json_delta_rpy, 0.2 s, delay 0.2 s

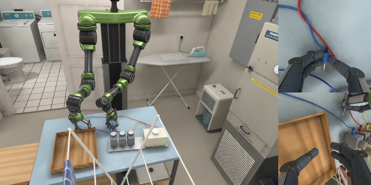R 615 -305 971, 17 46 -87, 12 87 48, 27, tips 0 -23 145, 12 21 147, -12 21 146. L 537 -118 877, 1 -1 -100, 55 84 0, 7, tips 0 14 145, 12 -11 147, -12 -10 147. Base. Camera 1575 -203 1889, -80 23 -55, 25 97 4

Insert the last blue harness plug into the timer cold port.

{"left": {"position": {"x": 0.2, "y": 1.0, "z": 10.9}, "grip": 0.00}}
